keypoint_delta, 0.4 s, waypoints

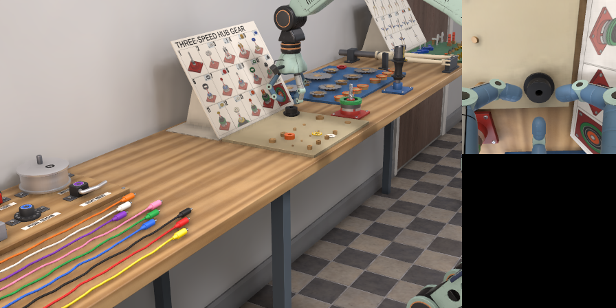R 162 499 1885, 0 100 0, -39 0 92, 46, tips 0 -31 133, 27 15 132, -26 15 132. Base. Camera 551, -1 33 94, 100 4 0

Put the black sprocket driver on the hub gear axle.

R500528501501501495498501504t500500500i500500500m500500500
